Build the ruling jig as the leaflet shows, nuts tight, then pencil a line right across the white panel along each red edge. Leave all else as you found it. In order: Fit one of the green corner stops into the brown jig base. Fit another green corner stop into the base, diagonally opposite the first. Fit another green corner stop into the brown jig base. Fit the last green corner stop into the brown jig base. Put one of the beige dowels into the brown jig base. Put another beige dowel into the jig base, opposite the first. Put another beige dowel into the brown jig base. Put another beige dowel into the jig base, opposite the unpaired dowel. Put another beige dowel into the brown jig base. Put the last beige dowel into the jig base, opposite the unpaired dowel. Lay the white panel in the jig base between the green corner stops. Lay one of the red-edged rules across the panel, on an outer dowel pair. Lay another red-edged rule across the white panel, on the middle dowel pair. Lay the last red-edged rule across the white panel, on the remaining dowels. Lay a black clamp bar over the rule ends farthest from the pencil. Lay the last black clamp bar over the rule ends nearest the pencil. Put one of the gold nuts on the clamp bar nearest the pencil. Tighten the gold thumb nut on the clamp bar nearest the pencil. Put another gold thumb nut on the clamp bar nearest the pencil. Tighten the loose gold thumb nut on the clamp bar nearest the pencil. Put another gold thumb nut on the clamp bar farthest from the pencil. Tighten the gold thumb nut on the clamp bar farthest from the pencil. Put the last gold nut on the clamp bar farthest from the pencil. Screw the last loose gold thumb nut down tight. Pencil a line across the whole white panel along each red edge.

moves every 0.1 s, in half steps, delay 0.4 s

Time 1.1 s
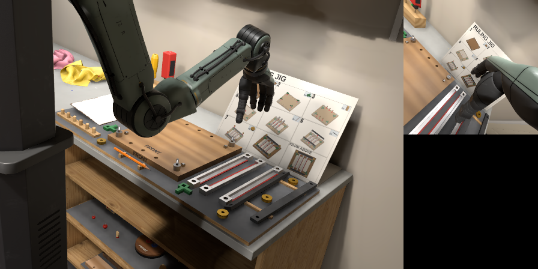C525 R547610539500600500545500589115t519487648i527625649m505626650r484626645e478584458

hold
B500500501
B500500505
B500500511
B499500517
B499500522
R498500501 B499500526
B499500531
B499500536
B499500541
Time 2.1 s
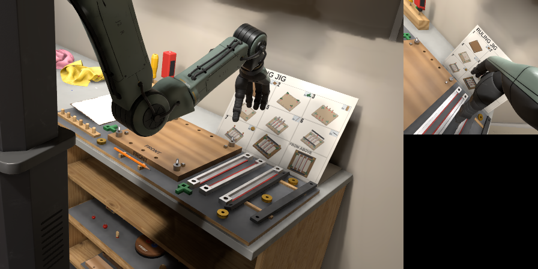C525 R544610542500600500543500590115t519487648i527625649m505626650r484626645e476584458

B499500545
B498500549
B498500553
R498498500 B498500556
B499500559
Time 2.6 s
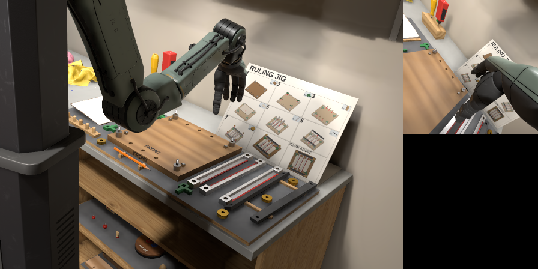C525 R527610554500600500531500595115t519487648i527625649m505626650r484626645e471584462

B498500561
B498500564
B498500566
B498500568
B498500569
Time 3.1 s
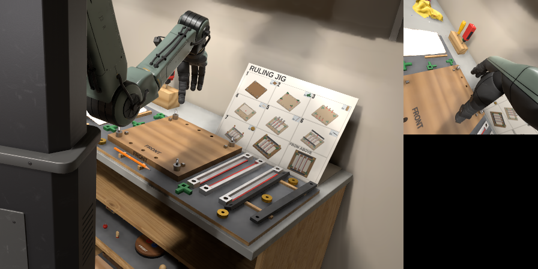C525 R496609568500600500511500599115t519487648i527625649m505626650r484626645e460584466

B498500570
B498500569
B497500569
B497500569
B498500569
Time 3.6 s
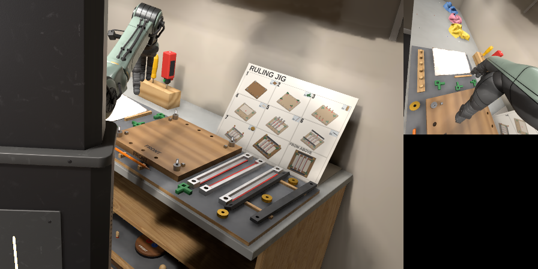C525 R455610575500600500486500599115t519487648i527625649m505626650r484626645e446584468

B498500567
B498500566
B498500563
B498500561
B498500558
